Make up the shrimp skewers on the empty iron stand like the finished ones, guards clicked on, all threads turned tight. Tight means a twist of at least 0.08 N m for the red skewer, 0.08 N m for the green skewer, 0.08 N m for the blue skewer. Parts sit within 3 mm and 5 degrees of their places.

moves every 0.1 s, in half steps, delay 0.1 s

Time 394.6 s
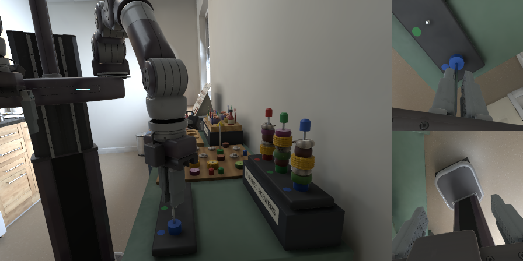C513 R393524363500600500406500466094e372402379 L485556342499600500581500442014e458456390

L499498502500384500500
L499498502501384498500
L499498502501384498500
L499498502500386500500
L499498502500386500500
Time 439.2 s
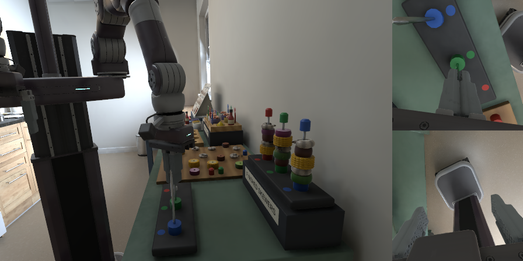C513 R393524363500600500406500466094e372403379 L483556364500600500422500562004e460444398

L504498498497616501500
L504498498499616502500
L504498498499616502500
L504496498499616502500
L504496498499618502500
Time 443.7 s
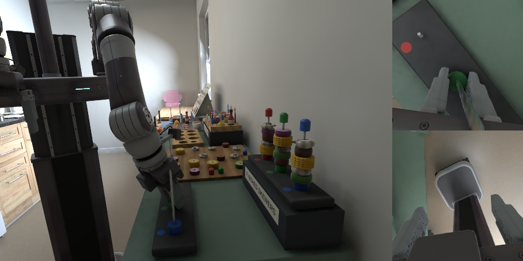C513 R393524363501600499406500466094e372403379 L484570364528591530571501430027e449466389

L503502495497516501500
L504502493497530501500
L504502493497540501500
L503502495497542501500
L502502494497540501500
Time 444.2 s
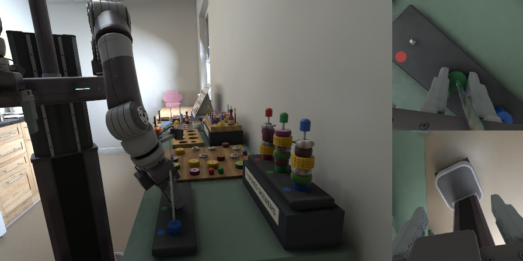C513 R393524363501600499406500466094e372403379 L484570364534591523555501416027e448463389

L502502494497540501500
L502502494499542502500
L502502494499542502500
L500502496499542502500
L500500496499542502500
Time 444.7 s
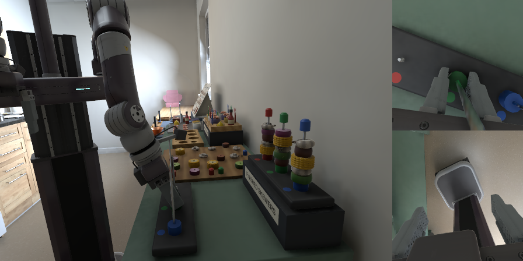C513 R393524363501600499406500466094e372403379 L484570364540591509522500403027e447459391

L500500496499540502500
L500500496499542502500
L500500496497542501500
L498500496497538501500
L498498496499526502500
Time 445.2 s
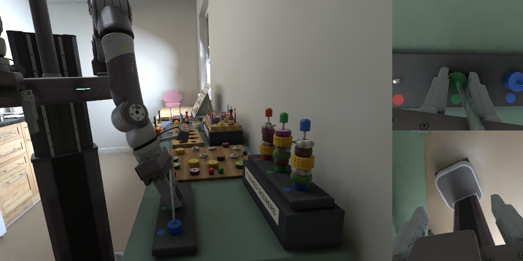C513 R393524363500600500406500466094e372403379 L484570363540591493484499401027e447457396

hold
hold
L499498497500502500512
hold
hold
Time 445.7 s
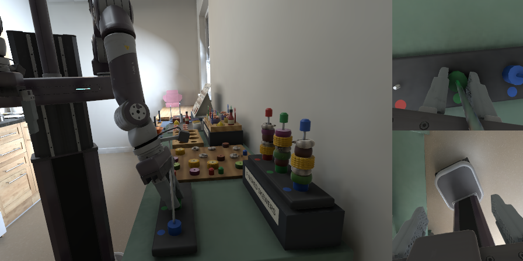C513 R393524363500600500406500466094e372403379 L484570363539592492480500402039e448456397

hold
hold
hold
hold
L486486508500494500500
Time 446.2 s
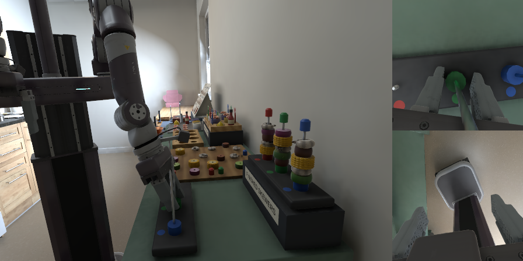C513 R393524363500600500406500466094e372403379 L484570363539592492479500402039e448456397

L471470512499486502500
L454448528500466504500
L446434544502444508500
L448428559500422512500
L459434569498406515491
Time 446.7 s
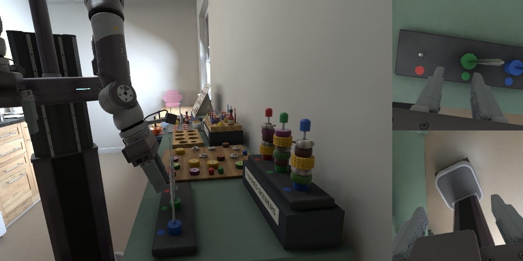C513 R393524363500600500406500466094e372403379 L475559369536593502509499400039e443446397

L473442573496398517500
L484452573495398516500
L490458572491396513500
L496462569488396511500
L502466568487396509500
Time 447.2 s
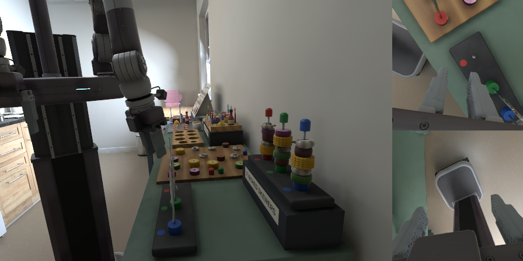C513 R393525363500600500406500466094e372403379 L470546387513598518584499446030e447429404

L506468565487396506500
L510470563485396502500e522468566
L513472561485398498500
L516474560488400497500
L517476556489408495500
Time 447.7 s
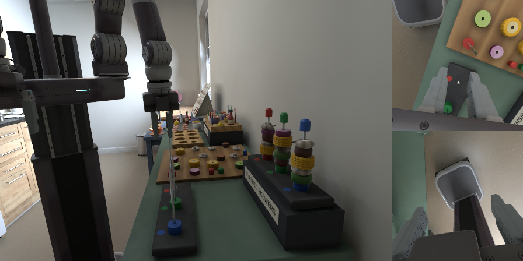C513 R393524363501600500406500466094e371403380 L473538404498600506594500535030e453420420

L514482542492428495500
Re509498494 L509486530496450495500e499490521
L504492517499474497500e493494515
Le496500507
hold
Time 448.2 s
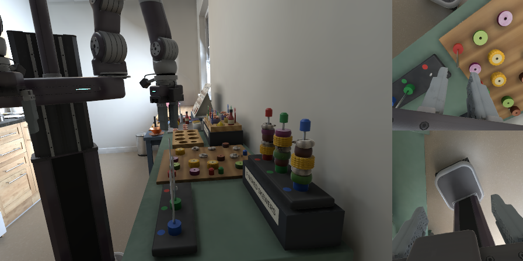C513 R393525363500600500406500466094e372403379 L476535412499600499566501575030e454415430

hold
L496516502501502498500
L496536502
L496564502
L497580501
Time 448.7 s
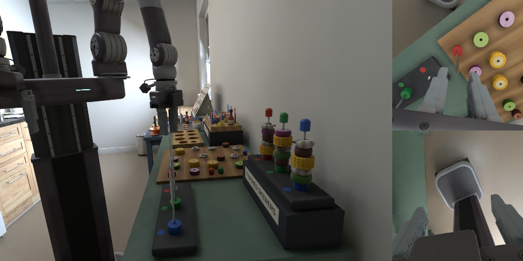C513 R393524363500600499406500466094e372403379 L476540412500600500567500575030e455418429

L497578501
L497564501
L496544502
L496526502
L497512501
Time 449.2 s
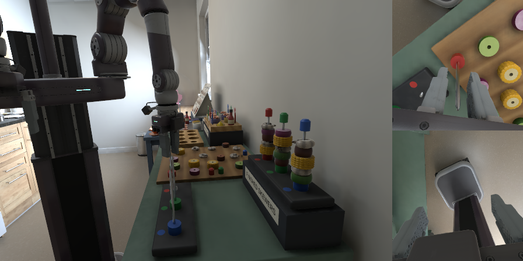C513 R393524363500600500406500466094e372403380 L476557412500600500567500575030e463432423

hold
hold
L499496502498500499470
hold
L499498502
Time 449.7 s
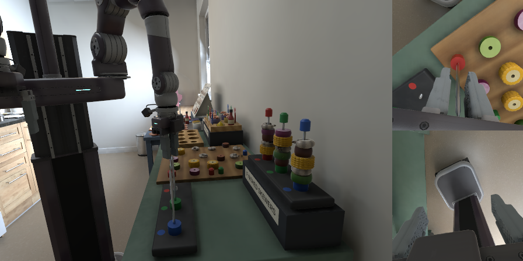C513 R393524363500600500406500466094e372403379 L476558412500600500567500575007e463434422

hold
hold
hold
L498480499503488499500
L499460497503472499500
L501444491500446500500
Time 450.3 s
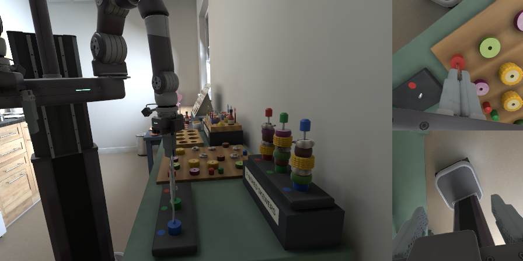C513 R393524363500600500406500466094e372403379 L476556412500600501562499578004e462430423

L501438484500422500500
L502446478500406500500
L503464473500400500500
L504480472500396500500
L505488470501398498500
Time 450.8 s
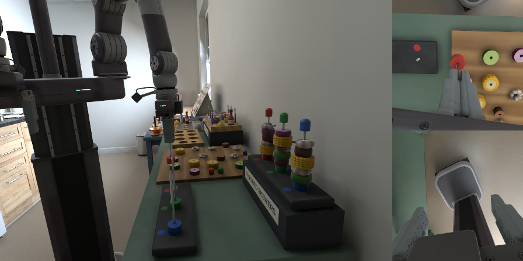C513 R393524363500600499406500466094e372403379 L477544407500600500500500600004e457422424

L505494470501396498500
L503498469498398499500
L503502469498398499500
L503508469499396497500
L505510470499396497500
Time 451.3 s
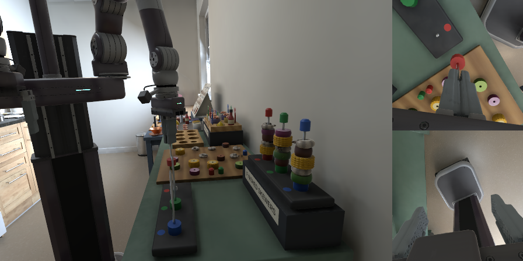C513 R393524363500600499406500466094e372403380 L478543399500600501420499560004e457423420

L506512468499398497500
L505512470500402500500
L504514472500408500500
L502512478499426497500
L501508484499448497500
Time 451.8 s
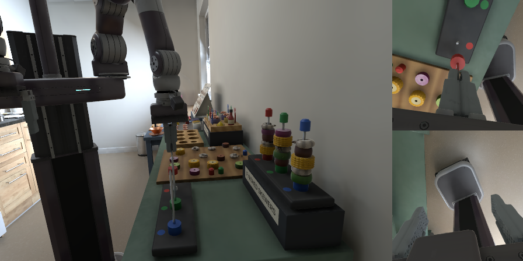C513 R393524363500600499406500466094e372403380 L480547391499600501403500474004e458428415

L500502493498474499500
hold
hold
L502500497500500500500
L505504489
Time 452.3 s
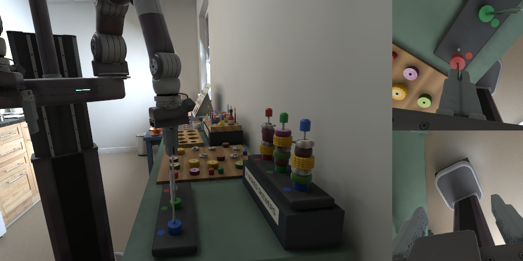C513 R393524363500600500406500466094e372403380 L480548388500600500412500452004e458430413

L507508485
L507512485
L504510493
L501510498
L500510500
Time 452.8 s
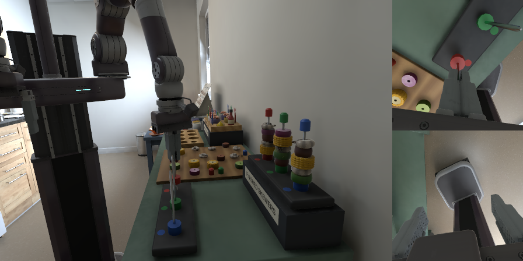C513 R393524363500600500406500466094e372403380 L482551385500600501412500452004e459433411

L497512501
L497514501
L499516502
L499510502
hold
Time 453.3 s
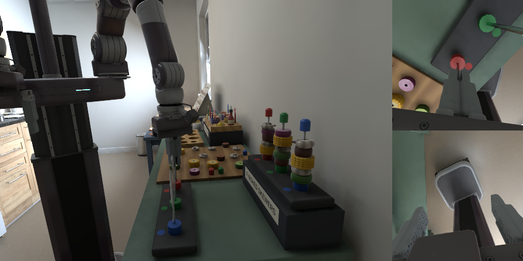C513 R393524363500600500406500466094e372403380 L482555385500600500412500452004e460436410

hold
hold
L500498500498546499500
L500498500499592502500
L501498498499614502500
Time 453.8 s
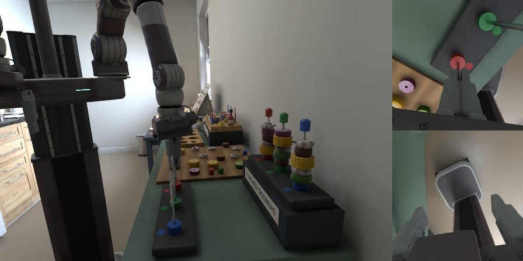C513 R393524363500600500406500466094e372403379 L482555385500600501404500472004e460437410

L501498498499616502500
L501500498499618502500
L501500498499616502500
L501500498499614502500
L501500498499614502500
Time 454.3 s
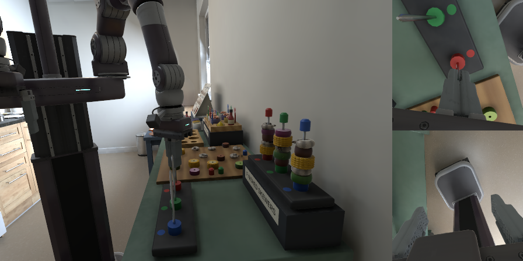C513 R393524363500600499406500466094e372403379 L482555385501600501427500569004e460437410

L499500497501616503500
L499500497501616503500
L499500497501616503500
L499500497501616503500
Re501500498 L499500497501616503500e498508503
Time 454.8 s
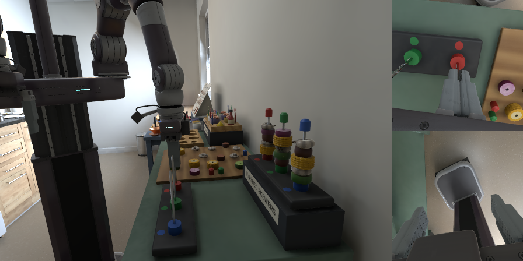C513 R393524363500600499406500466094e372403379 L482555385501600500513500599004e460437409

L499500497501616503500
L499500497502614501500
L499500497502616501500
L498500499502616501500
L498500499502616501500
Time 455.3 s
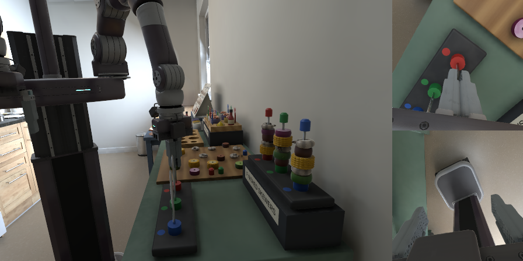C513 R393524363500600499406500466094e372403379 L482555385500600500596500529004e460437410

L498500499502614501500
L498500499500616500500
L498502499499616502500
L498502499499618502500
L498502499499618502500
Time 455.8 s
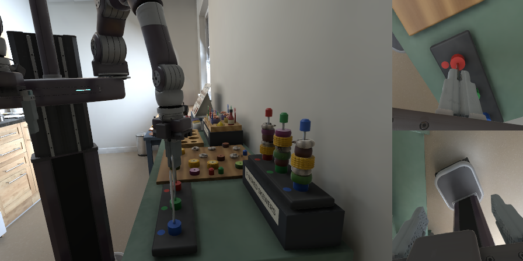C513 R393524363500600499406500466094e372403379 L482555385500600500580500440004e460437410

L498502499501616503500
L497502501501616503500
L497502501501616503500
L499502502501616503500
L500502500501608503510
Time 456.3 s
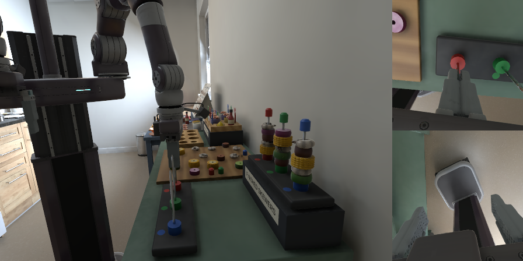C513 R393524363500600499406500466094e372403379 L482555385500600500478500403004e460437410

L500502500502570501500
hold
L496498502500504500500
L496498502500492500500
L498498503500454500500
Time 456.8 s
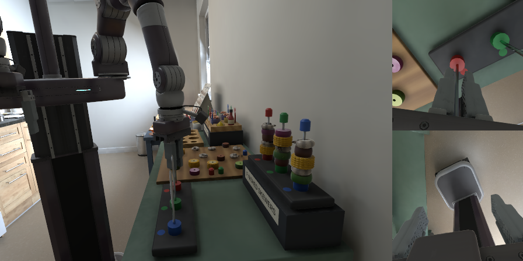C513 R393524362500600500406500466094e372403379 L482556385500600501440500420014e460437409

L499498502500410500500
L499498502500388500500
L497498501501384498500
L497496501501386498500
L500496500501384498500
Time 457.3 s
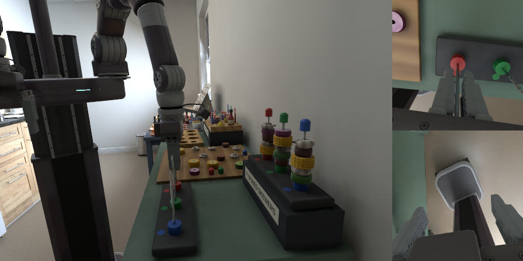C513 R393524363500600500406500466094e372403379 L482556385500600500510500400014e461437410

L499498502501384498500
L499498502501386498500
L497498501500384500500
L500498500500384500500
L499498502501384498500
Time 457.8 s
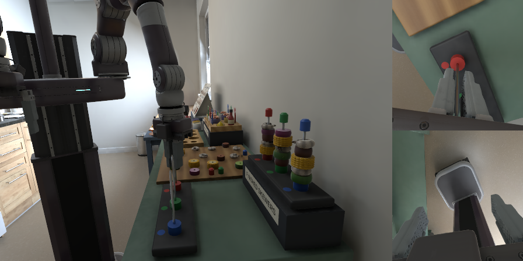C513 R393524363500600500406500466094e372403379 L482556385500600500591500458014e460437410

L499496502501384498500
L497496501501384498500
L497498501500386500500
L497500501500386500500
L499498502501384498500
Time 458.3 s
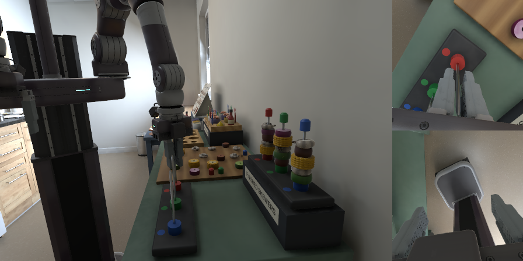C513 R393524363500600500406500466094e372403379 L482555385500600500582500558014e460437409

L499498502501384498500
L499498502500386500500
L499498502500384500500
L497498501501386498500
L497500501501384498500
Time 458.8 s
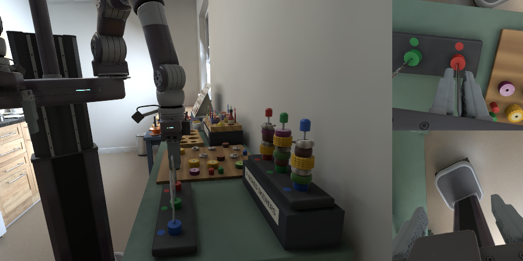C513 R393524363500600500406500466094e372403379 L482555385499600500491500600014e461437409

L497498501501384498500
L499498502499386497500
L499498502499392497500
L499498502500430500500
hold
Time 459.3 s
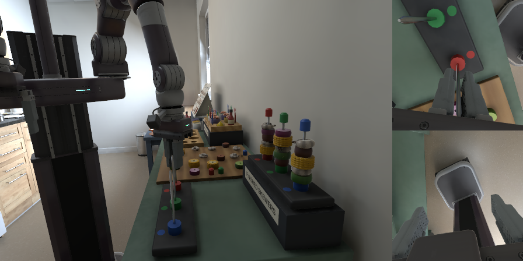C513 R393524363500600500406500466094e372403379 L482555385500600500407500537014e461437409

L497498501500496500500
L497500501500500500485
hold
L499498502
hold
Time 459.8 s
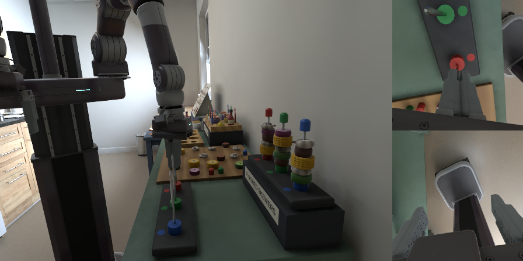C513 R393524363500600500406500466094e372403379 L482556385500600500405500533004e461437409

hold
hold
L500498500499546502500
L500498500499594502500
L500498500499614502500
Re501500498 L500498500499616502500e498504506
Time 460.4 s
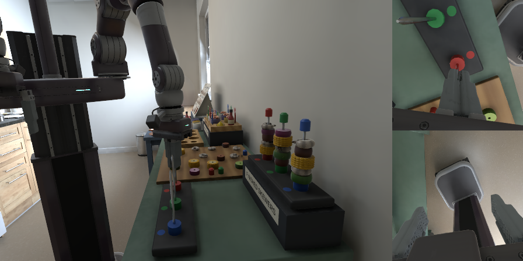C513 R393524363500600500406500466094e372403379 L482556385501600500427500569004e460437409

L500498500499616502500
L502498501501618503500
L502498501501618503500
L501498498501618503500
L501498498501618503500
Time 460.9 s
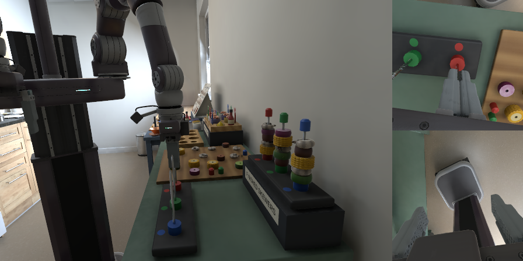C513 R393524363500600500406500466094e372403379 L482556385500600500522500598004e460437410

L501498498501618503500
L501498498500616500500
L501498498500616500500
L502498497499618502500
L500498496499618502500
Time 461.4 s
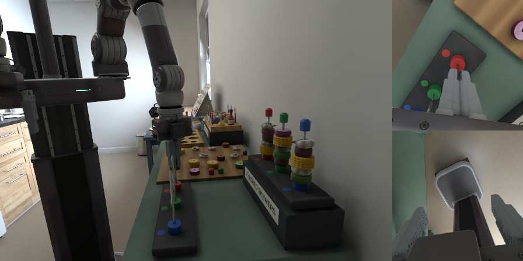C513 R393524363500600499406500466094e372403379 L482556385500600500592500539004e460437410

L500498496499616502500
L499498497499616502500
L499498497499616502500
L498498496499616502500
L498498496499618502500
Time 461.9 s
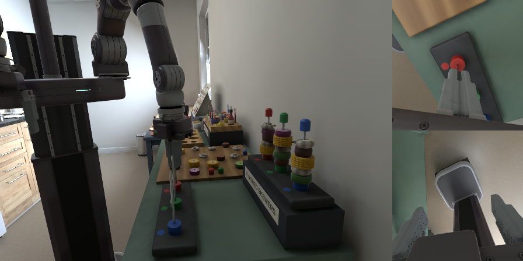C513 R393524363500600499406500466094e372403379 L482556385500600500580500441004e460437410

L498498496499618502500
L497498498499618502500
L497498498501616503500
L497498498501618503500
L498498499501608503510
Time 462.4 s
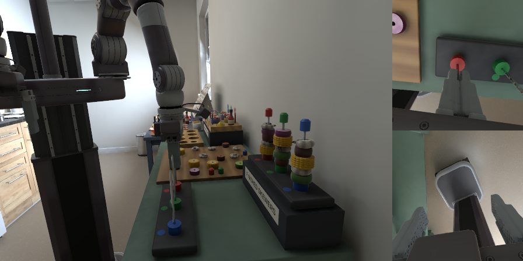C513 R393524363500600500406500466094e372403379 L482556385500600500488500401004e460437410

L497498501501570503500
L497498501500528500500
L497498501500506500500
L496498502500492500500
L499498502500452500500
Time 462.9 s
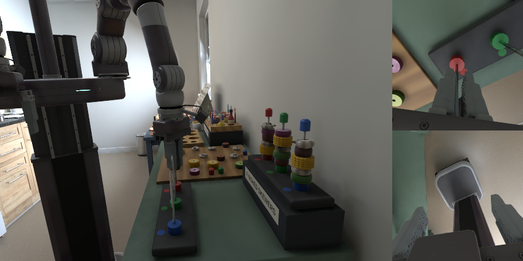C513 R393524363500600500406500466094e372403379 L482556384500600500440500420014e460437410

L499498502500412500500
L499498502500390500500
L499498502501384498500
L500498500501384498500
L497498501500384500500
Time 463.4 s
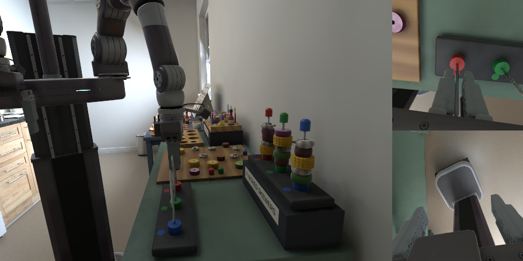C513 R393524363500600500406500466094e372403379 L482556385500600500510500400014e461437410

L497498501500386500500
L499498502500384500500
L500498500503386499500
L499498502503384499500
L499498502500384500500
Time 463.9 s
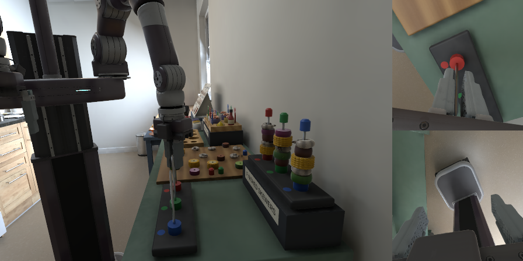C513 R393524363500600500406500466094e372403379 L482556384500600500595500468014e461437409

L499498502500384500500
Re501500498 L497498501501386498500e495504504
L497498501501386498500
L497498501500386500500
L499498502500386500500
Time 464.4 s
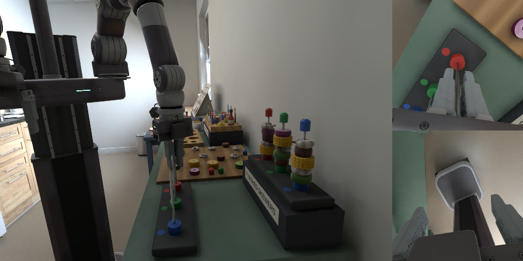C513 R393524363500600500406500466094e372403379 L482556385500600500582500558014e460437410

L499498502500384500500
L499498502501384498500
L499498502501386498500
L497498501500386500500
L497498501500384500500
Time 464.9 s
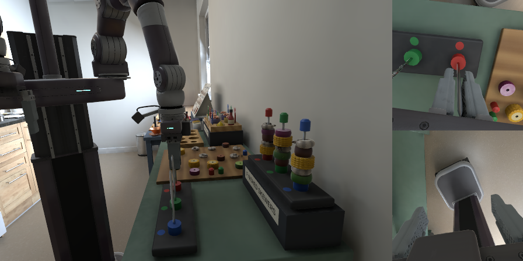C513 R393524363500600500406500466094e372403379 L482556385500600500481500598014e460437410

L499498502500384500500
L499498502501384498500
L499498502501392498500
L497498501500432500500
L497498501500474500500
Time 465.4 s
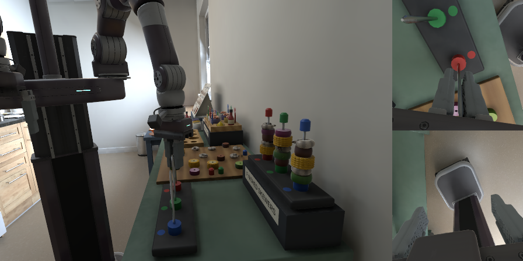C513 R393524363500600500406500466094e372403379 L482556385500600500410500544014e461437410

hold
L499498502500500500486
hold
hold
hold
